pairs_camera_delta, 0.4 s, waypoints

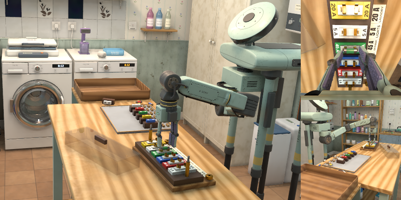R 61 164 1603, -5 96 28, 91 -7 40, 43. Base. Camera 708, 6 -96 -28

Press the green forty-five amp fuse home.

position x=+3 y=-3 z=+6 | base forward=+0 left=+0 turn_left=+0.0
